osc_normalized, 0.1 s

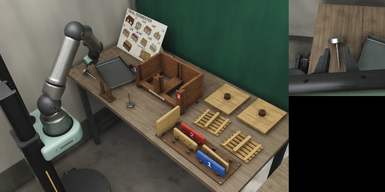R 463 337 95, -10 58 -81, 98 17 0, 27. Base. Camera -274 -1201 1234, 46 60 -66, 74 -66 -9

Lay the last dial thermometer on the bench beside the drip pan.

[0.000, 0.000, 0.002, 0.000, 0.000, 0.000, 0.51, 0.000, -0.027, 0.000]
